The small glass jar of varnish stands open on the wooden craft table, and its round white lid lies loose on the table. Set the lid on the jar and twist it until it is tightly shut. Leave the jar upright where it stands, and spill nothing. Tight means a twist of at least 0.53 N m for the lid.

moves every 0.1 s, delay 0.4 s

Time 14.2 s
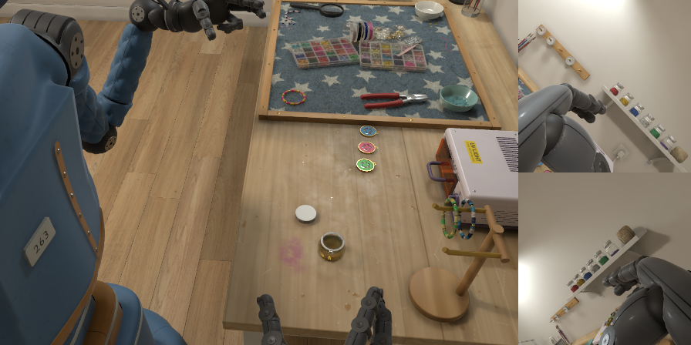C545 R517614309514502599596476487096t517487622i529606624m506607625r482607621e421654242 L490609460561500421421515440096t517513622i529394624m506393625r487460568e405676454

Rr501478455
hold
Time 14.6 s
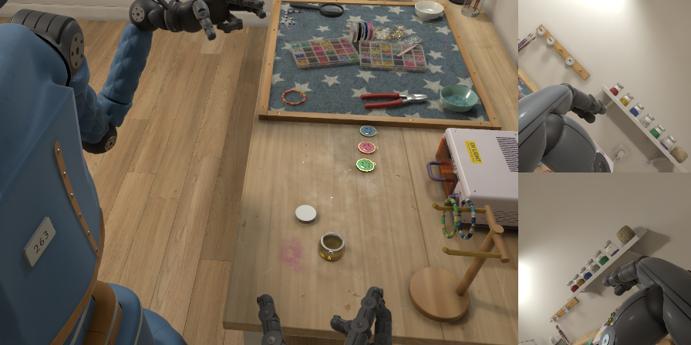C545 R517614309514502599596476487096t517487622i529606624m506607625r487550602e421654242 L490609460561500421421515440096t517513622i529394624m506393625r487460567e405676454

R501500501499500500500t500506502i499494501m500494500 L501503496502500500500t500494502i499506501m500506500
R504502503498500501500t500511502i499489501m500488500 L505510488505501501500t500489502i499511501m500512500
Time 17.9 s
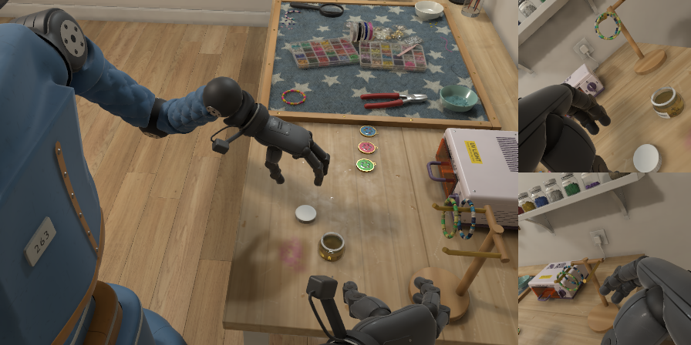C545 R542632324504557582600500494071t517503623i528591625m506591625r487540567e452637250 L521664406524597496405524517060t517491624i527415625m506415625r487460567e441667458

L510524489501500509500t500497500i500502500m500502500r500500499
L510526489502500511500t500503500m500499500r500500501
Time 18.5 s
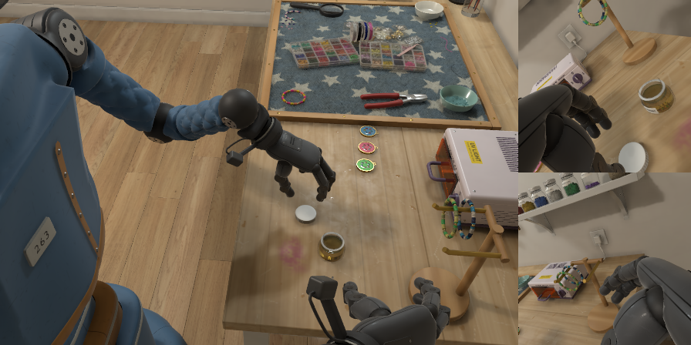C545 R542632324504557582600500494071t517503623i528591625m506591625r487540567e452637250 L524672402512599497402512518045t517483623i527421625m506421624r487460565e444667454

L498508500
L499505500
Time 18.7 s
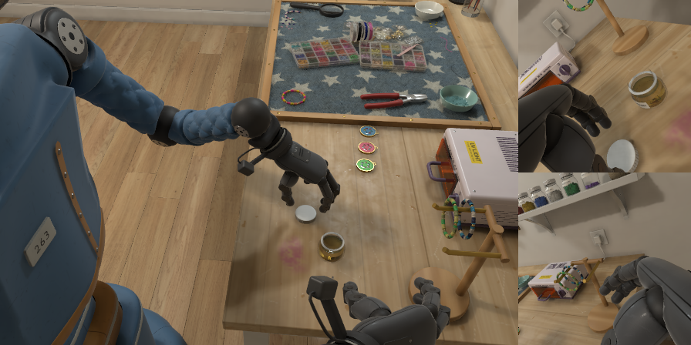C545 R542632324504557582600500494071t517503623i528591625m506591625r487540567e452637250 L525677400504600499402504518052t517487624i527420625m506419624r487460567e447667451

hold
L499500501
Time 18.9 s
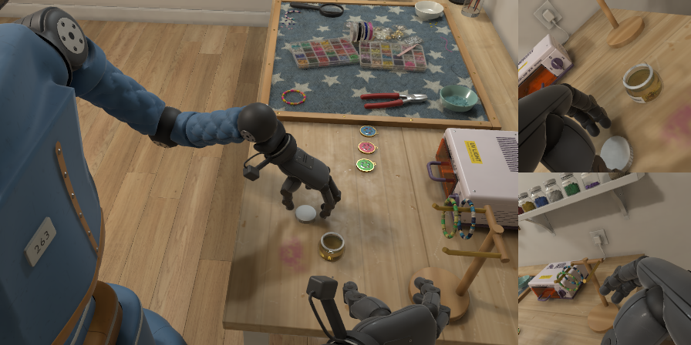C545 R542632324504557582600500494071t517503623i528591625m506591625r487540567e452637250 L525681400500600500402500518053t517488623i527419625m506418624r487460567e448667450

hold
hold
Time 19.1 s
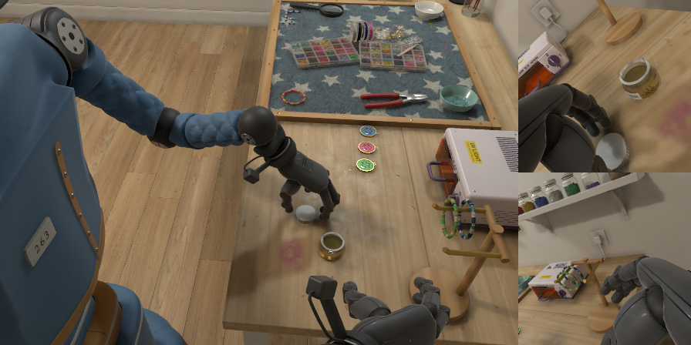C545 R542632324504557582600500494071t517503623i528591625m506591625r487540567e452637250 L525682400500600500402500518053t517488623i527419625m506418624r487460567e447668450

Lt500496500i500503500m500503500
Lt500495500i500505500m500505500
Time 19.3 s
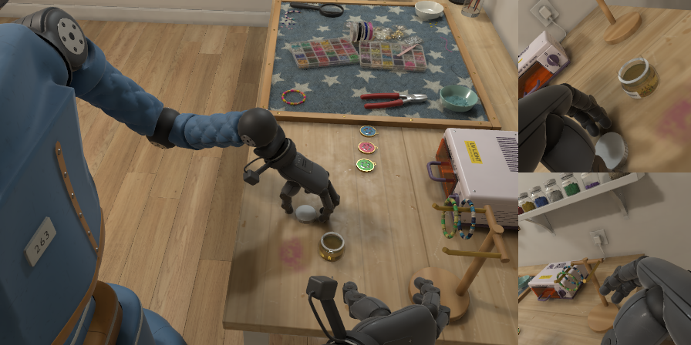C545 R542632324504557582600500494071t517503623i528591625m506591625r487540567e452637250 L525683400500600500402500518053t517488623i527419625m506418624r487460567e447668450

Lt500495500m500505500
Lt500496500i500505500m500505500
Lt500496500i500505500m500505500
Lt500496500i500505500m500505500
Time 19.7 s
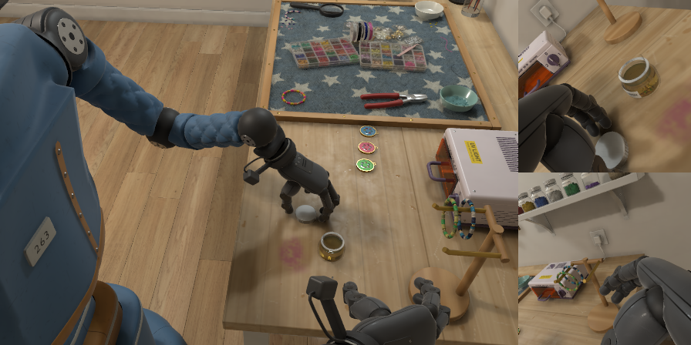C545 R542632324504557582600500494071t517503623i528591625m506591625r487540567e452637250 L525683400500600500402500518052t517487623i527419625m506419624r487460567e447668450

Lt500501500i500499500m500505500
Lt500497500i500501500m500501500
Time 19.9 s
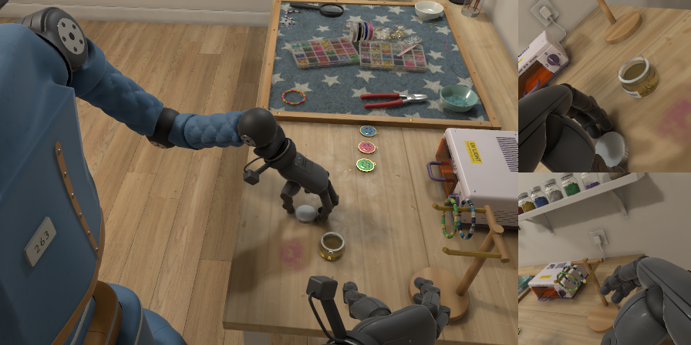C545 R542632324504557582600500494071t517503623i528591625m506591625r487540567e452637250 L525683400500600500402500518044t517484623i526423625m506423624r487460567e447668450

Lt501493499i500503499m500501499r500500497
Lm500500499
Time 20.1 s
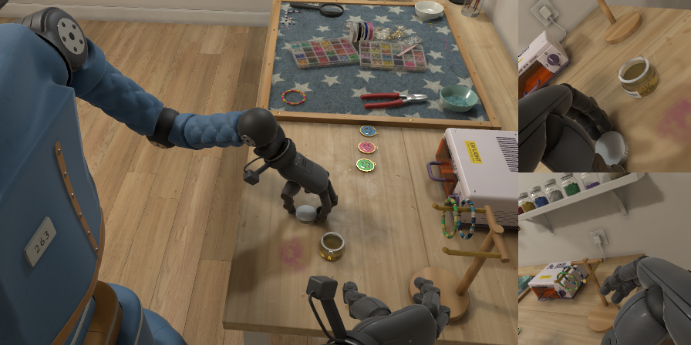C545 R542632324504557582600500494071t517503623i528591625m506591625r487540567e452637250 L525683400500600500402500518040t517482623i526426625m506426624r487460567e447668450

Lt500495499m500502499r500500497
Li500503500r500500497
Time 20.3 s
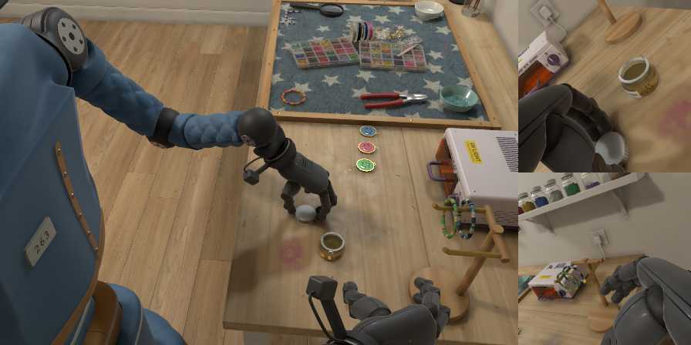C545 R542632324504557582600500494071t517503623i528591625m506591625r487540567e452637250 L525683400500600500402500518040t517483624i526426625m506428625r487460567e447668450

Lm500503500r500500497
Lt500495500
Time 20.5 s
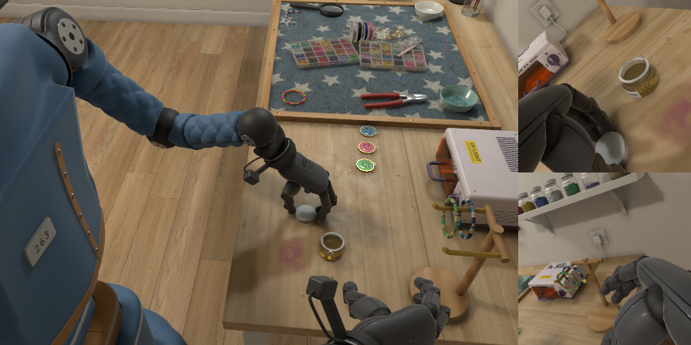C545 R542632324504557582600500494071t517503623i528591625m506591625r487540567e452637250 L525683400500600500402500518038t517481624i526427624m506427624r487459565e447668450

Lr500499498
hold
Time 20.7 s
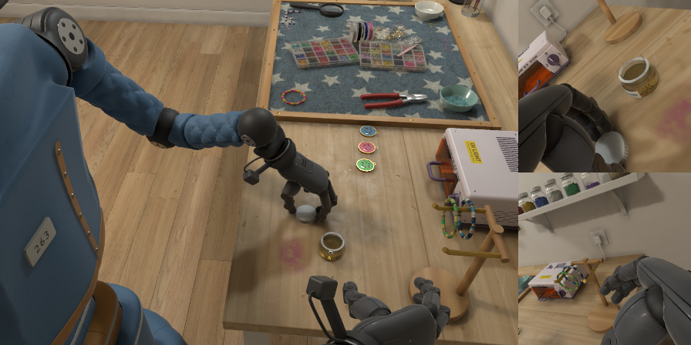C545 R542632324504557582600500494071t517503623i528591625m506591625r487540567e452637250 L525683400500600500402500518038t517481623i526427624m506427624r487459564e447668450

Lt501494499e507492512
Le512483524
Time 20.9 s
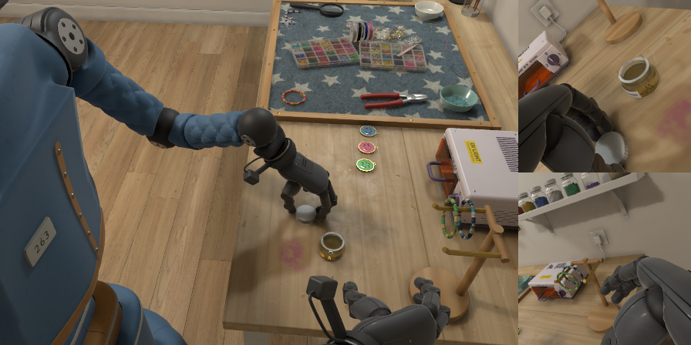C545 R542632324504557582600500494071t517503623i528591625m506591625r487540567e452637250 L525683400500600500402500518038t517481623i526427625m506427624r487459562e447668450

L500499501r500500499e514477528
Lm500503499e514476525
Lt500494499e514475523
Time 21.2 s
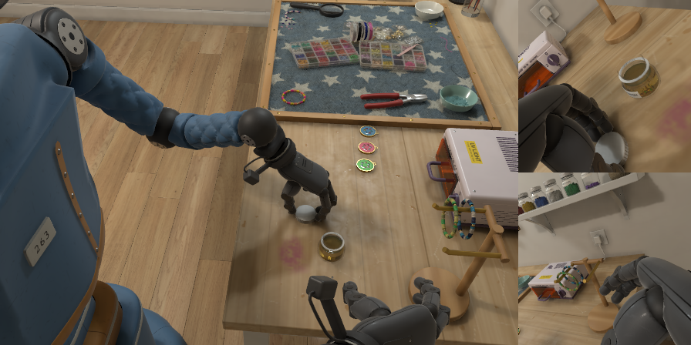C545 R542632324504557582600500494071t517503623i528591625m506591625r487540567e452637250 L525683400500600500402500518038t516482624i526427625m506427625r487459560e447668450

Le514475521
Li500504499r500499499e514474518
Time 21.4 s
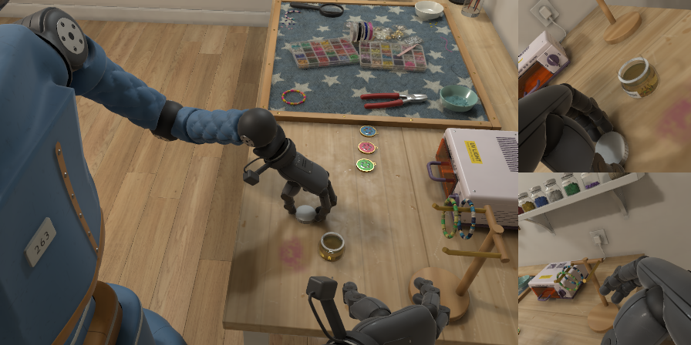C545 R542632324504557582600500494071t517503623i528591625m506591625r487540567e452637250 L525683400500600500402500518038t517481624i526427625m506427625r487458560e449664455

Lt501493499e513474515
Le513474513
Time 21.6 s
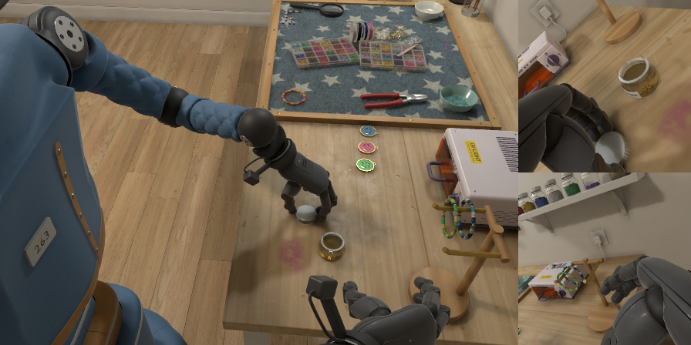C545 R542632324504557582600500494071t517503623i528591625m506591625r487540567e452637250 L525683400500600500402500518038t517481623i526427625m506427625r487459559e452659461

Le513474511
Le512474509
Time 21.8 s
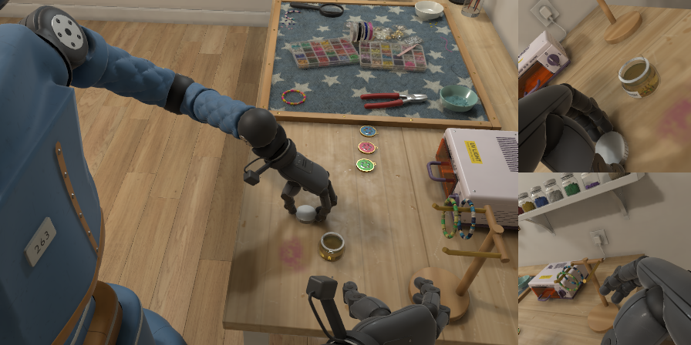C545 R542632324504557582600500494071t517503623i528591625m506591625r487540567e452637250 L525683400500600500402500518038t517481623i526427625m506427625r487459559e455654466

Le512475507
Le512475506
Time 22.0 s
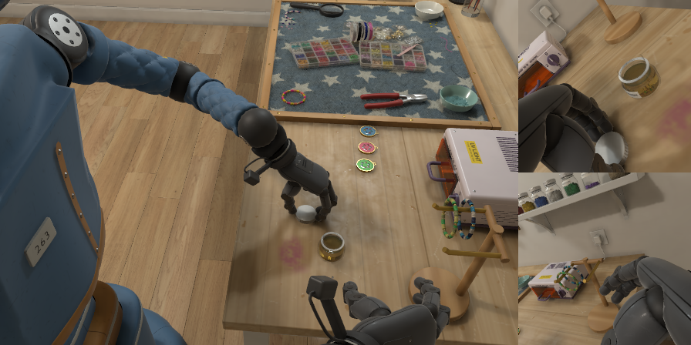C545 R542632324504557582600500494071t517503623i528591625m506591625r487540567e452637250 L525683400500600500402500518038t516481623i526427624m506427625r487458559e458648469

Le511476504
Le511476502
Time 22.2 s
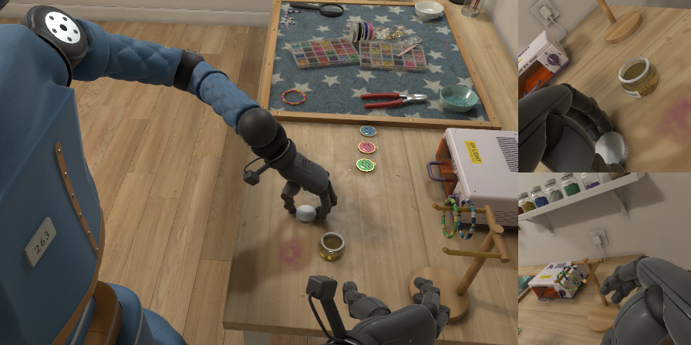C545 R542632324504557582600500494071t517503623i528591625m506591625r487540567e452637250 L525683400500600500402500518038t517481623i526427624m506427624r487458558e460642472

Le511476501
Le510476500
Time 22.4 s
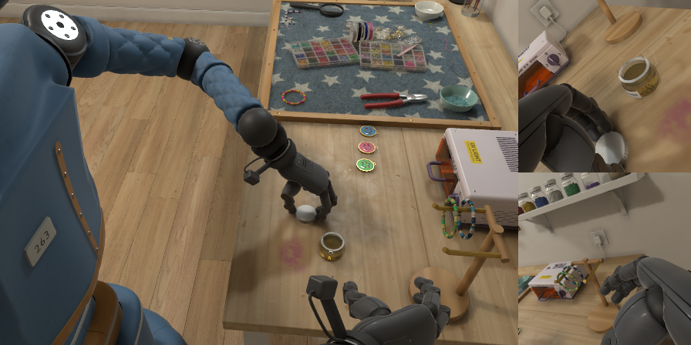C545 R542632324504557582600500494071t517503623i528591625m506591625r487540567e452637250 L525683400500600500402500518038t517481623i526427624m506427624r487458558e463637474

Le510476499
Le510476497
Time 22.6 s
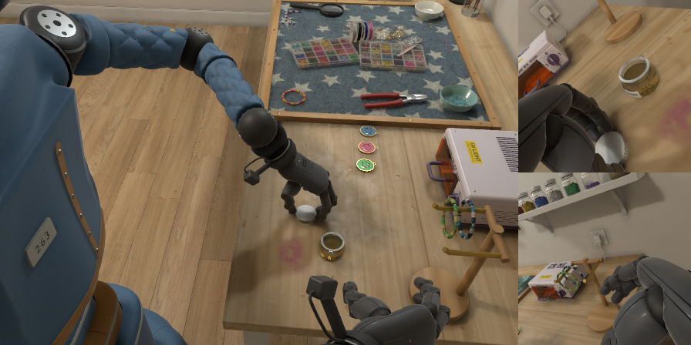C545 R542632324504557582600500494071t517503623i528591625m506591625r487540567e452637250 L525683400500600500402500518038t517481623i526427624m506427624r487458558e465631475

Le510476496
Le510476495
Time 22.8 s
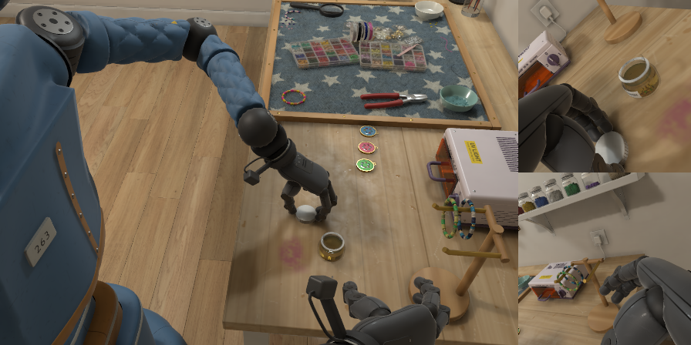C545 R542632324504557582600500494071t517503623i528591625m506591625r487540567e452637250 L525683400500600500402500518038t517481623i526427624m506427624r487458558e467626476

Le510476494
Le510476492
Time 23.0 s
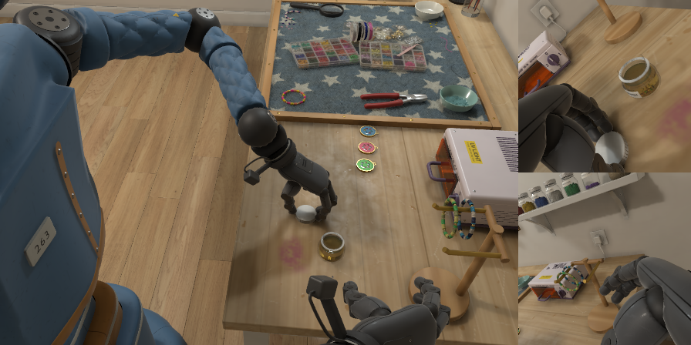C545 R542632324504557582600500494071t517503623i528591625m506591625r487540567e452637250 L525683400500600500402500518038t517481623i526427624m506427624r487458558e469620476

Le510476490
L499497500e507483492
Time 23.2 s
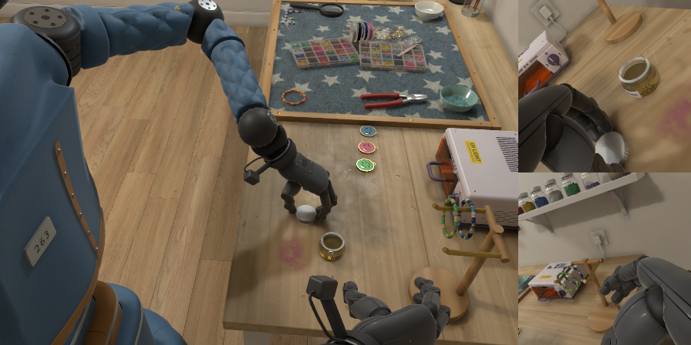C545 R542632324504557582600500494071t517503623i528591625m506591625r487540567e452636250 L525683400500600500402500518038t517481623i526427624m506427624r487458558e471615476

L499494500e503491496
L499492500500498500500e502497497
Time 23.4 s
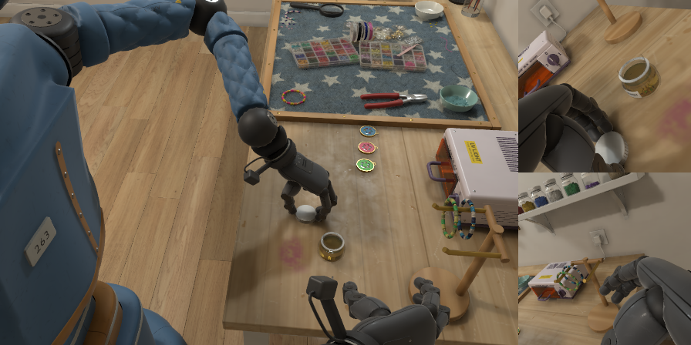C545 R542633324504557582600500494071t517503623i528591625m506591625r487540567e452637250 L525683400500600500402500518038t517481623i526427624m506427624r487458558e473610475

L499490500500494500500e503497496
L499487499500487499500
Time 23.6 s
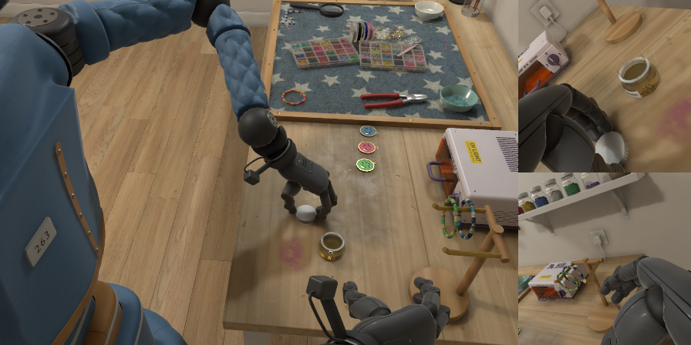C545 R542632324504557582600500494071t517503623i528591625m506591625r487540567e452637250 L525683400500600500402500518038t517481623i526427624m506427624r487458558e474604473

L499485499500480499500
L499483500500474500500
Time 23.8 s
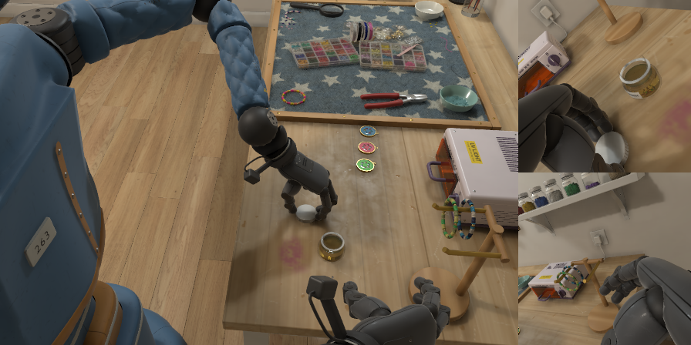C545 R542632324504557582600500494071t517503623i528591625m506591625r487540567e452637250 L525682400500600500402500518038t517481623i526427624m506427624r487458558e475602473

L499479500500470501500e514494478
L499475498501468500500e516491474
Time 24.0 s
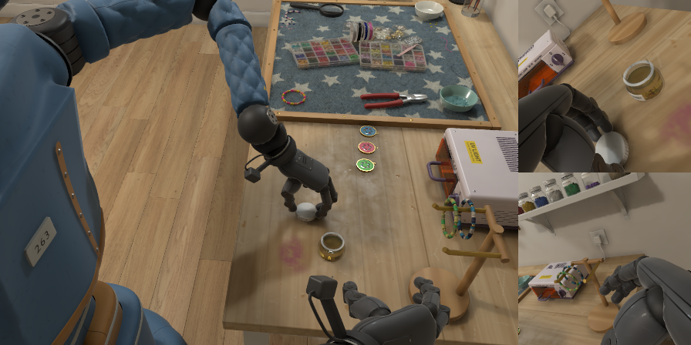C545 R542632324504557582600500494071t517503623i528591625m506591625r487540567e452637250 L525680400500600500401500514037t517481623i526427624m506427624r487458558e475601472

L500472496501467500500e516491471
L502473490500467500500e517488464
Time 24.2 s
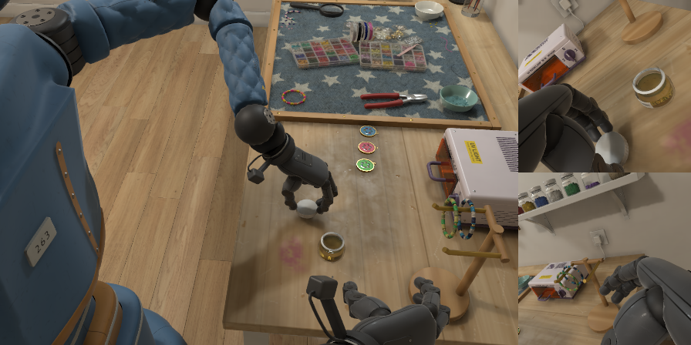C545 R542632324504557582600500494071t517503623i528591625m506591625r487540567e452637250 L525677400501600500400501499037t517481623i526427624m506427624r487458558e477601470

L504476484500467500500e518489457
L505483478501467500500e518497451
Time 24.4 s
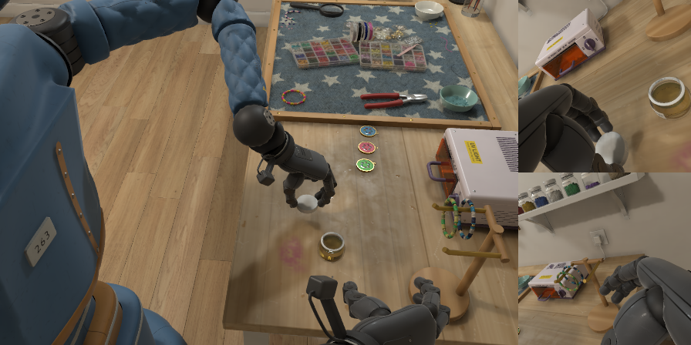C545 R542632324504557582600500494071t517503623i528591625m506591625r487540567e452637250 L525675400500600499401500483037t517481623i526427624m506427624r487458558e479600467

L505489475501467500500e515496448
L505494475500468500500e511489445
